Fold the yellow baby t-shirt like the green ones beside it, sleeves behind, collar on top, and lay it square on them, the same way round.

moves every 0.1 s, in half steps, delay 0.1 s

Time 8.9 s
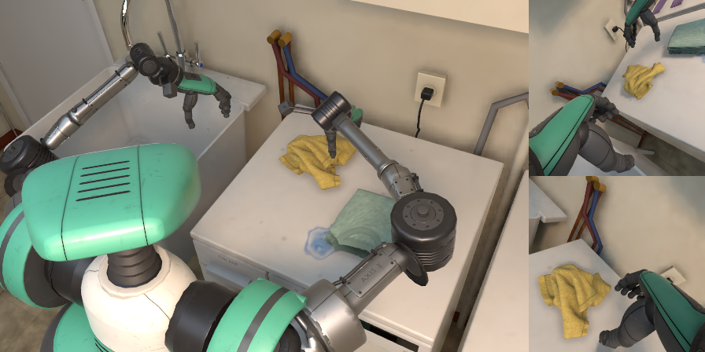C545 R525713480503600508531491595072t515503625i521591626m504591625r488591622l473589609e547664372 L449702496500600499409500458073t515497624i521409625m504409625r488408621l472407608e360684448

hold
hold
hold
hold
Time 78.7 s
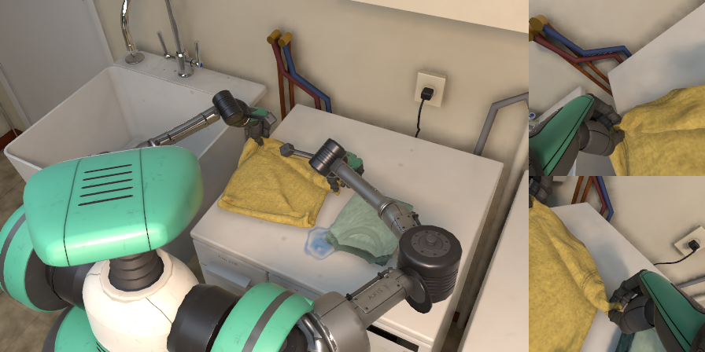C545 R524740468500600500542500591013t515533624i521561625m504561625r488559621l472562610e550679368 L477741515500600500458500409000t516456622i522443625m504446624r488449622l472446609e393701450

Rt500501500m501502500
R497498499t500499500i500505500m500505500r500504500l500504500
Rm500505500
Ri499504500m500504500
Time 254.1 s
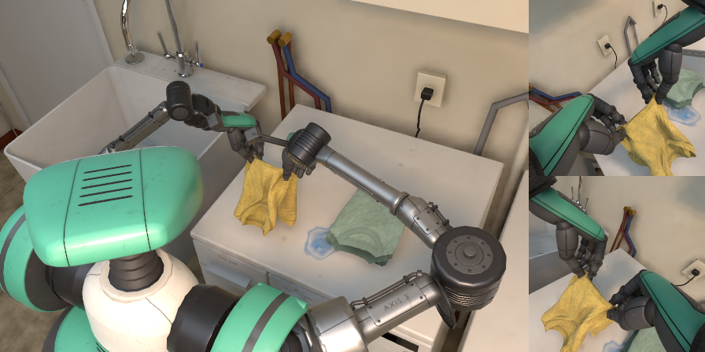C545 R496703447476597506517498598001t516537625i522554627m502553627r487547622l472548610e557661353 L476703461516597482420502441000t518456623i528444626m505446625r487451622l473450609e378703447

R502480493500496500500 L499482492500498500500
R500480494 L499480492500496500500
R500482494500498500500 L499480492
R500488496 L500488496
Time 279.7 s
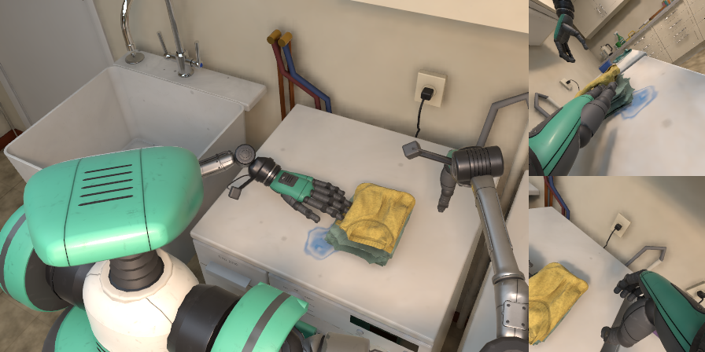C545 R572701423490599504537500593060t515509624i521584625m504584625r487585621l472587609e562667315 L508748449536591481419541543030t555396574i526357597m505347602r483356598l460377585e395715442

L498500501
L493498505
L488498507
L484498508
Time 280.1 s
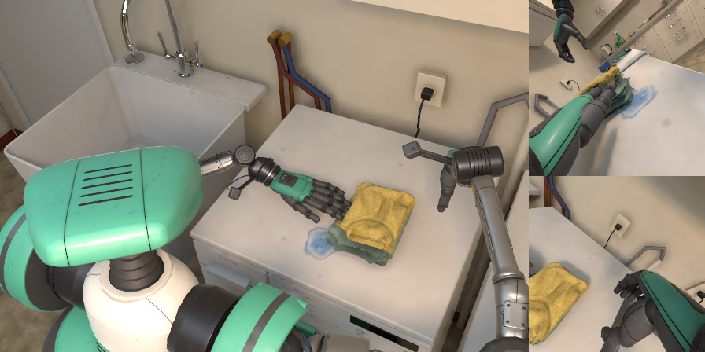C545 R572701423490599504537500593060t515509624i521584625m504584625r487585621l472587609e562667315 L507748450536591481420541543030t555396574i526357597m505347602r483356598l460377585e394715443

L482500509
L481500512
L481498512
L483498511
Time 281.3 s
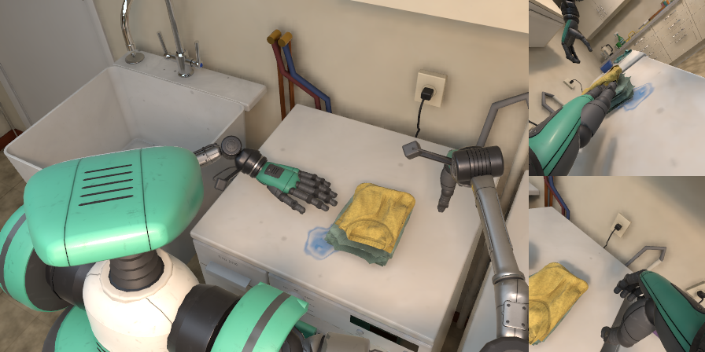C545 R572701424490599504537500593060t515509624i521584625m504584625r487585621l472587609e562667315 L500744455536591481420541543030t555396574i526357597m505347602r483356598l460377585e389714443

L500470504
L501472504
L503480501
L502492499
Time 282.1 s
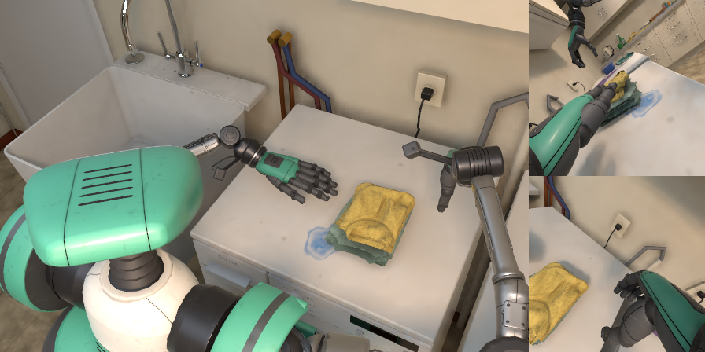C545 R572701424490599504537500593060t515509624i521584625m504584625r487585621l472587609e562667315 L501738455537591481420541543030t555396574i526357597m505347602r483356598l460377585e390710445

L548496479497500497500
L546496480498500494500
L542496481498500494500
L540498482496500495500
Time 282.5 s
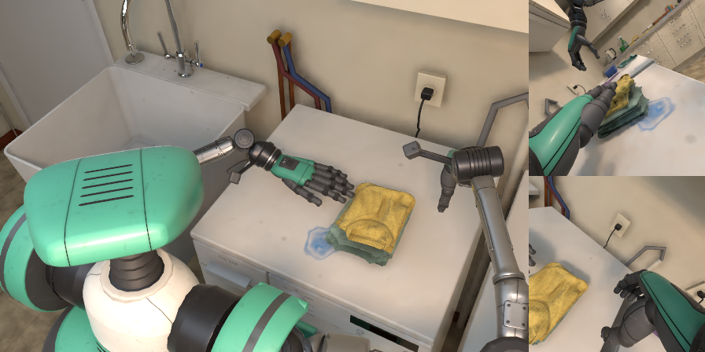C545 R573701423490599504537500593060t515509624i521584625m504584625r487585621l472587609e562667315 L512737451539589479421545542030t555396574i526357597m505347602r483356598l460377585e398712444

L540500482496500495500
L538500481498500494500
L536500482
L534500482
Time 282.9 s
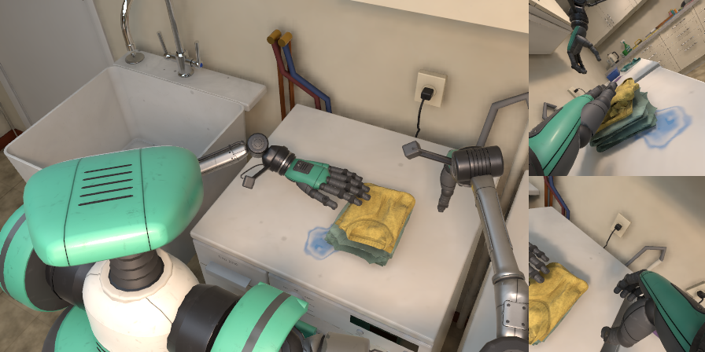C545 R572701424490599504537500593060t515509624i521584625m504584625r487585621l472587609e562667315 L520737447542588477423548541030t555396574i526357597m505347602r483356598l460377585e405713443

L532500483
L531502486e525494497
L531506486e525494497
L530506484
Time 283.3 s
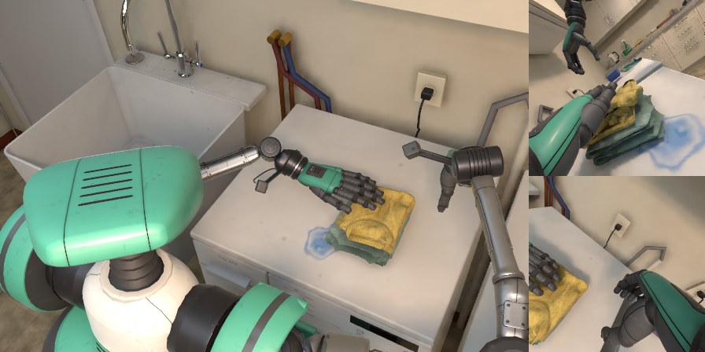C545 R572701424490599504537500593060t515509624i521584625m504584625r487585621l472587609e562667315 L527738444542588477423548541030t555396574i526357597m505347602r483356598l460377585e411712442

L526506485
L526506485
L525508486
L521508488
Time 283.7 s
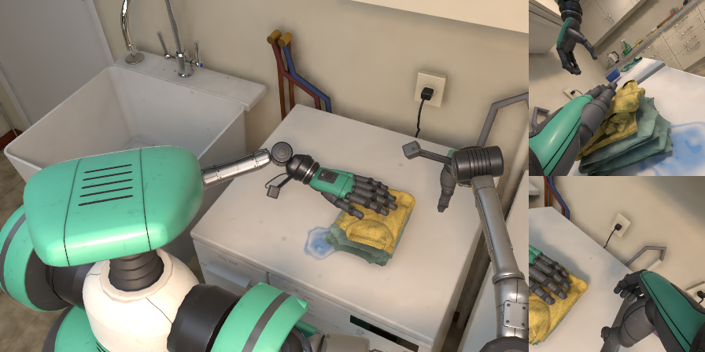C545 R572701423490599504537500593060t515509624i521584625m504584625r487585621l472587609e562667315 L533739441542588477423548541030t555396574i526357597m505347602r483356598l460377585e416712440

L512506491
L504502499
hold
hold
hold
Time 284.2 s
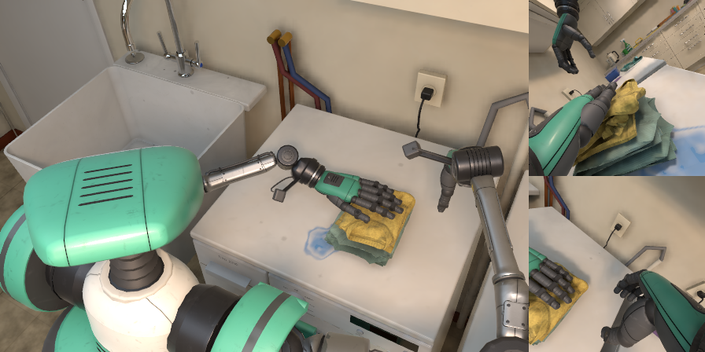C545 R572701424490599504537500593060t515509624i521584625m504584625r487585621l472587609e562667315 L535740440542588477423548541030t555396574i526357597m505347602r483356598l460377585e418712439

hold
L499502498
L498506501
L498510501
L498512501
L498512501
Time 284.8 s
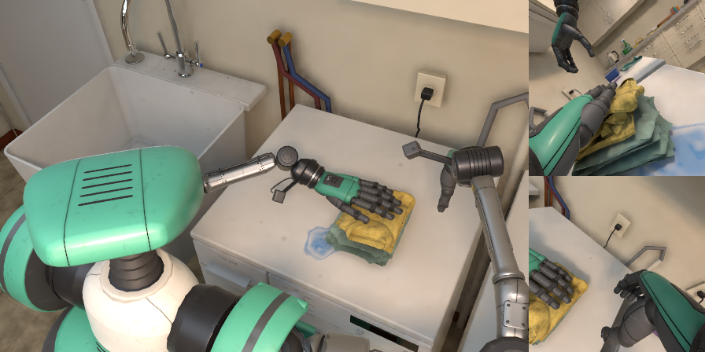C545 R572701423490599504537500593060t515509624i521584625m504584625r487585621l472587609e562667315 L534741440542588477423548541030t555396574i526357597m505347602r483356598l460377585e418713439

L496510501499498498500
L496510501
L496510501
L498510501
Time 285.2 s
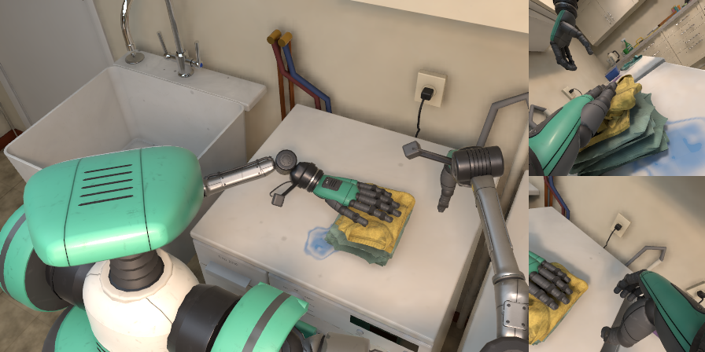C545 R572701423490599504537500593060t515509624i521584625m504584625r487585621l472587609e562667315 L534744440543587477423549541030t555396574i526357597m505347602r483356598l460377585e417714438

L498512501
L498512501
L498510501
L500510500
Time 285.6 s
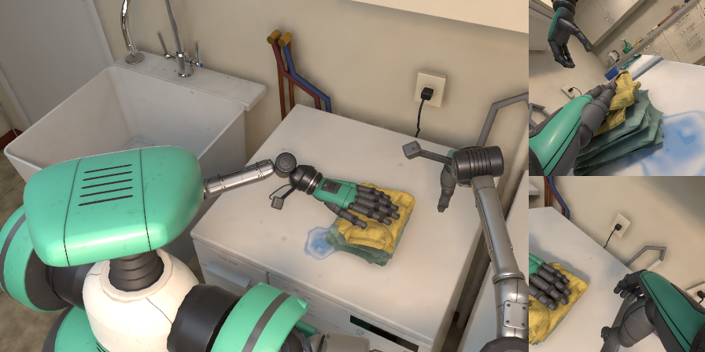C545 R572701423490599504537500593060t515509624i521584625m504584625r487585621l472587609e562667315 L533747441543587477423549541030t555396574i526357597m505347602r483356598l460377585e417715438

L500512500t500500501
L498512501
L498512501
L500500500
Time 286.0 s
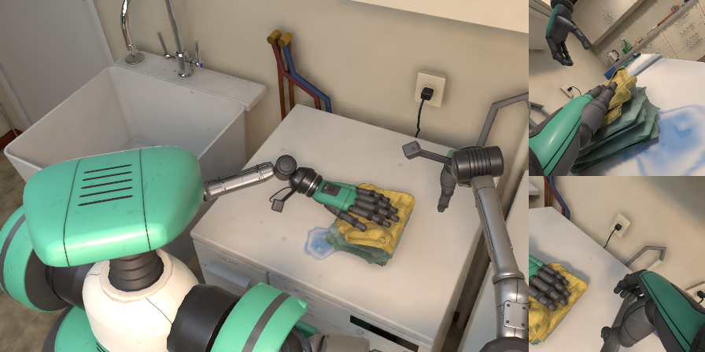C545 R572701423490599504537500593060t515509624i521584625m504584625r487585621l472587609e562667315 L533749441543587477423549541030t556396574i526357597m505346602r483356598l460377585e417716437

Lt501501500
Lt502501500
Lt501500500
hold
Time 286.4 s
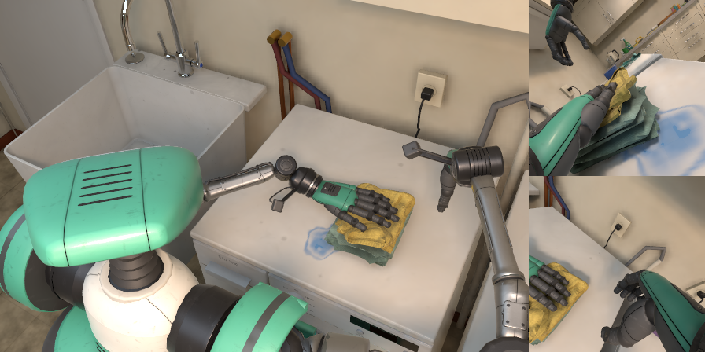C545 R572701423490599504537500593060t515509624i521584625m504584625r487585621l472587609e562667315 L533748441543587477423549541030t556396574i527356597m505346602r483355598l460377585e417716437

hold
Lt501501501
L499502503t500500501
L497502503
L494504502t498500500
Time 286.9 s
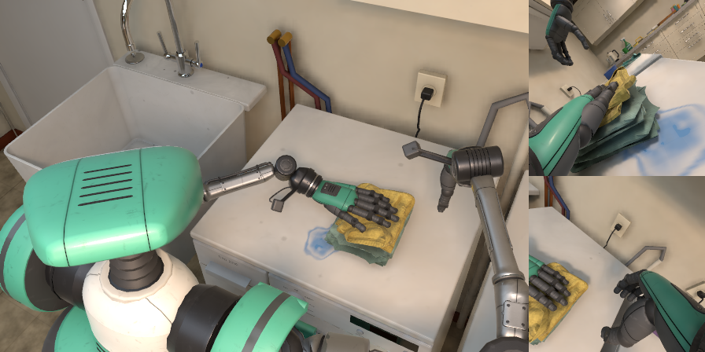C545 R572701423490599504537500593060t515509624i521584625m504584625r487585621l472587609e562667315 L533749441543587477423549541031t557397575i527356597m505346602r483355598l460377585e417716437

L494504502t496498500
Lt494498500
L497502503t498499501
hold
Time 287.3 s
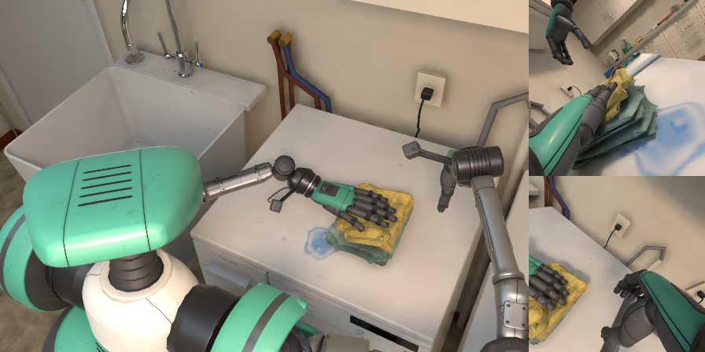C545 R572701423490599504537500593060t515509624i521584625m504584625r487585621l472587609e562667315 L532749441543587477423549541030t555396574i526356597m505346602r483355598l460377585e416716437

L499504503
Lt496499500
hold
hold
Lt494499501
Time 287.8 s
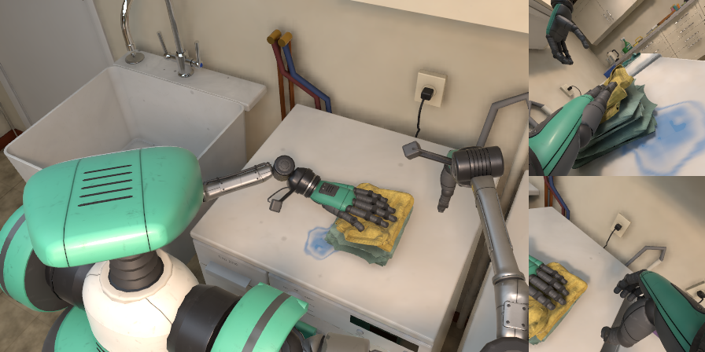C545 R572701423490599504537500593060t515509624i521584625m504584625r487585621l472587609e562667315 L532749441543587477423549541030t555396574i526356597m505346602r483355597l460377585e416716437

L500500500t501502501i501501500m499500501
L500498500t501502501
L500496500t505503500
L498494501t503501500m500500499
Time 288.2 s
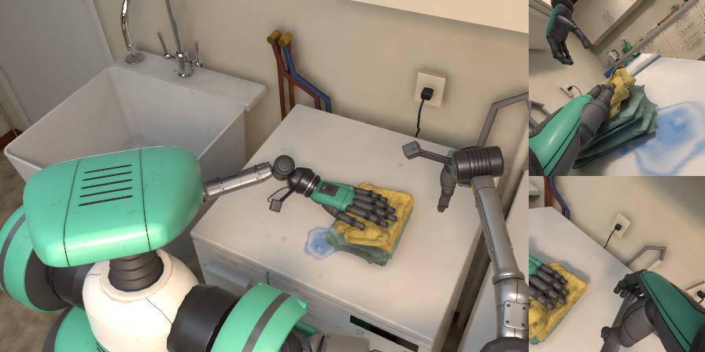C545 R572701423490599504537500593060t515509624i521584625m504584625r487585621l472587609e562667315 L532749441543587477423549541029t552396574i527357597m504346602r483355597l460377585e416716437

L498490501i500500501m500499498
L500488500t502500500i499500501m500500499
L500486500t501500500i499500500m500500501
L498484501t499499500
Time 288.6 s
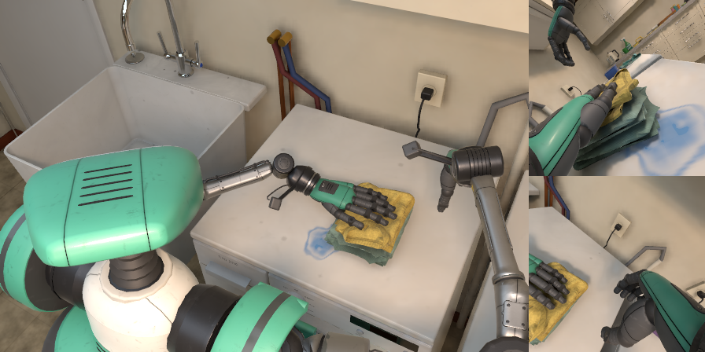C545 R572701424490599504537500593060t515509624i521584625m504584625r487585621l472587609e562667315 L532747442543587477423549541030t556397574i527357597m504346601r483355598l460377585e416716438

L498482501t499499500
L498482501
L499480498
L498476501
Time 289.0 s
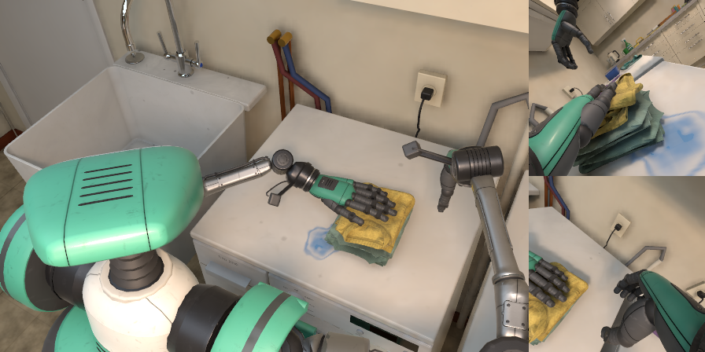C545 R572701424490599504537500593060t515509624i521584625m504584625r487585621l472587609e562667315 L532744442543587477423549541029t555396574i526357597m504346602r483355598l460377585e415715438

L498472501t501500500
L498472501
L496472501
L496470501
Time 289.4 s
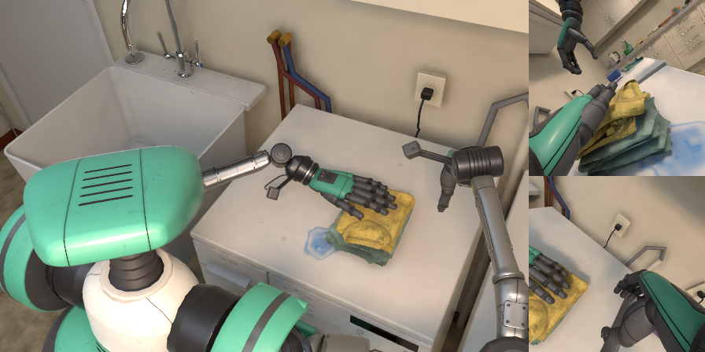C545 R572701423490599504537500593060t515509624i521584625m504584625r487585621l472587609e562667315 L532739442543587477423549541029t556396574i526357597m504346602r483355598l460377585e415713440

L494468502500498500500
L493468503500490506500
L488468503502480510500
L482466503503476512500e463472527
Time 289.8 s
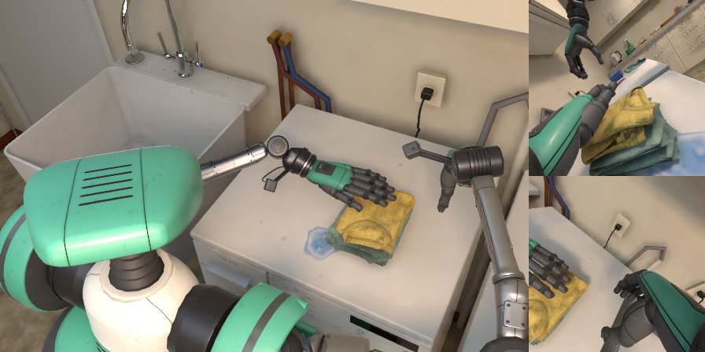C545 R572701424490599504537500593060t515509624i521584625m504584625r487585621l472587609e562667315 L530731443542589480419546537029t556396574i526357597m504346602r483355598l460377585e411710443

L474464504503474512500
L470462505502474510500
L466462507502474510500
L464464508503476512500
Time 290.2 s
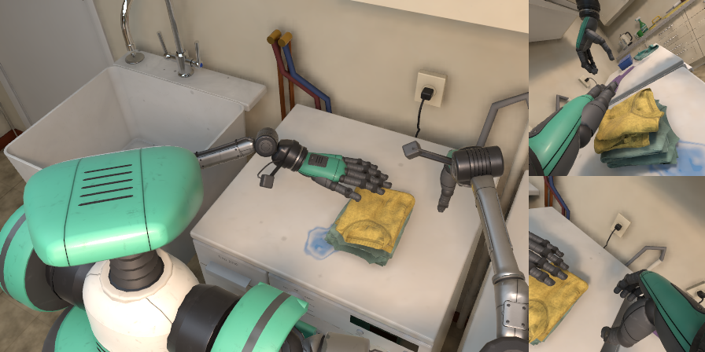C545 R572701424490599504537500593060t515509624i521584625m504584625r487585621l472587609e562667315 L525725444538592488411540523029t556396574i526357597m504346602r483355598l460377585e405705448

L462462508503476512500
L462464508501474513500
L462466508501474513500
L464470508503476512500
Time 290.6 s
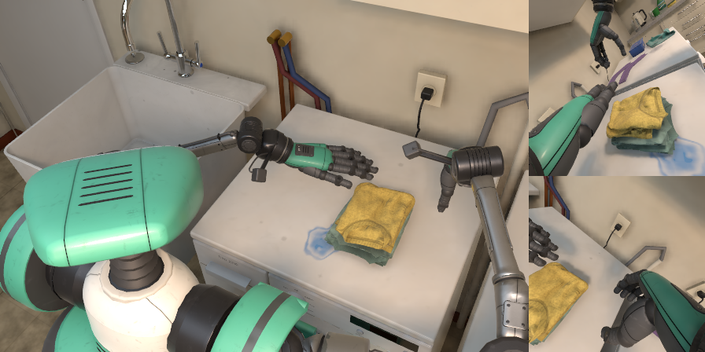C545 R572701423490599504537500593060t515509624i521584625m504584625r487585621l472587609e562667315 L516716446531595497405531504029t556396574i526357597m504346602r483355598l460377585e397698451

L467470509503476512500
L471474507499474513500
L472474506496474512500
L472476506496474512500
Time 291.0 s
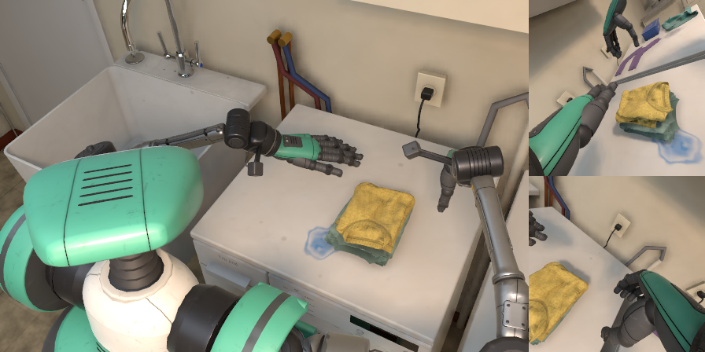C545 R572701423490599504537500593060t515509624i521584625m504584625r487585621l472587609e562667315 L509710448522598502404522486029t556396574i526357597m504346602r483355598l460377585e395694453

L473476508497474510500
L475478508495472510500
L474478506496474512500
L474480506496474512500e505472507
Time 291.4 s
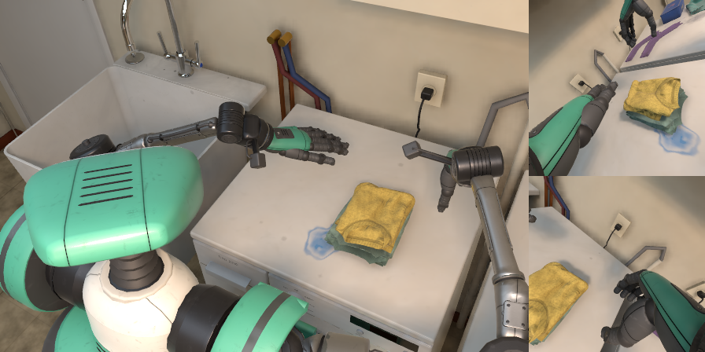C545 R572701424490599504537500593060t515509624i521584625m504584625r487585621l472587609e562667315 L504706450515599503407515468029t556396574i526357597m504346602r483355598l460377585e394691454

L474480506495474510500
L474482506495474510500
L475482508496474512500
L477484507496474512500
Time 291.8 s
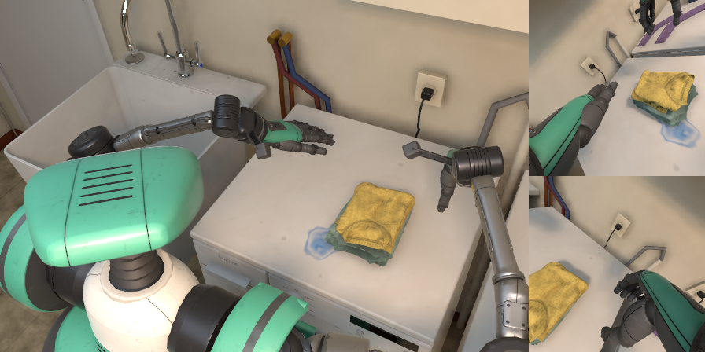C545 R572701424490599504537500593060t515509624i521584625m504584625r487585621l472587609e562667315 L498702451507600502414507450029t556396574i526357597m504346602r483355598l460377585e395686455

L479488506497476510500
L486492503498486505500
hold
L500498500501500502500
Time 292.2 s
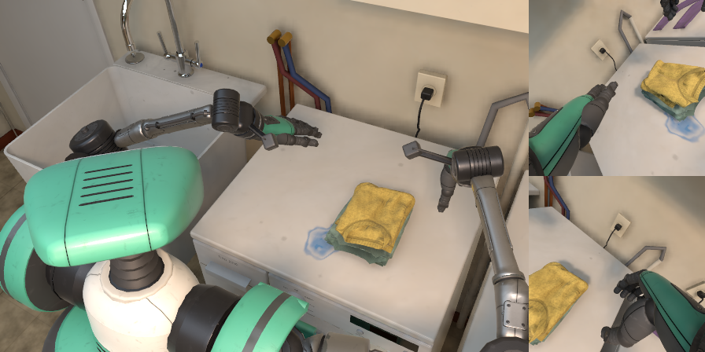C545 R572701423490599504537500593060t515509624i521584625m504584625r487585621l472587609e562667315 L493699452501600500423500436029t556396574i526357597m504346602r483355598l460377585e397683455

hold
hold
R498496490t500497500i500502500m500503500r500503500l500502500
R495490481499502498500
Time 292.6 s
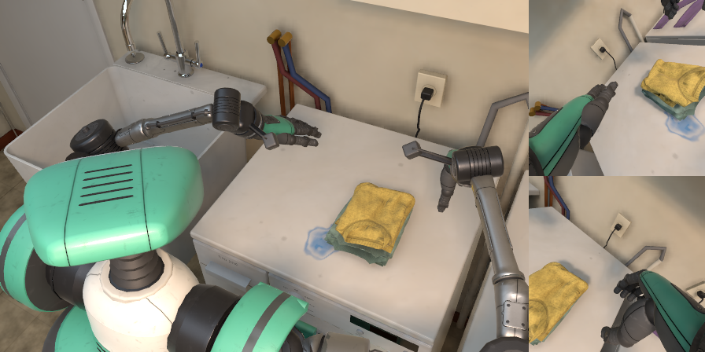C545 R572701423490599504537500593060t515509624i521584625m504584625r487585621l472587609e562667315 L493699452500600500423500436029t556396574i526357597m504346602r483355598l460377585e397683455

R492488475499502496500t500496500i500504500m500504500r500505500l501502500
R492488475499502496500m500502500r500502500l500502499
R494490474t500495500i500505500m500504500r500504500l500504498
R495490476499502498500t500497500i500502500m500502500r500502500l500504499
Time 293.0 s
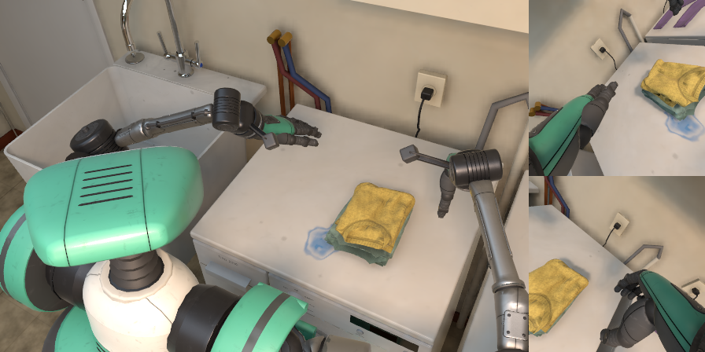C545 R571699418493600504539500592068t515505624i521588625m504588625r487589622l473588609e561668310 L493699452500600500423500436029t556396574i526357597m504346602r483355598l460377585e397683455

R495490476499502496500t500495500i500505500m500505500r500505500l500507498
R493488477t500497500i500503500m500503500r500503500l499505498
R492488475497500499500t500495500i500506500m500506500r500505500l499505498
R492488475497502497500t500497500i500503500m500503500r500503500
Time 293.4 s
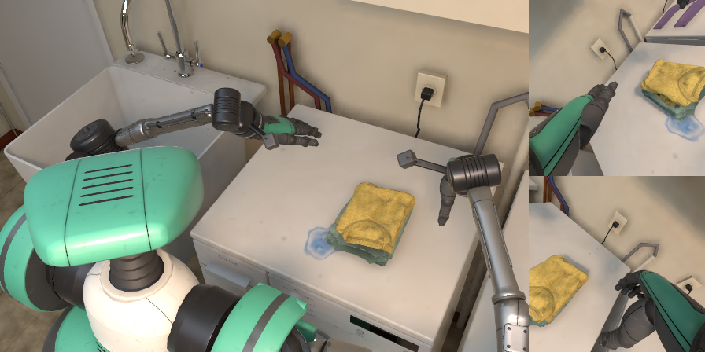C545 R570697413495600503540499592078t515500624i521593626m504593625r487594622l473593608e560668306 L493699452500600500423500436029t556396574i526357597m504346602r483355598l460377585e397683455

R493490477t500495500i500505500m500505500r500505500l500506497
R493490477499502498500i500502500
R495490476499500498500t501495500i500504500m500505500r500505500l500504498
R495490476499500496500
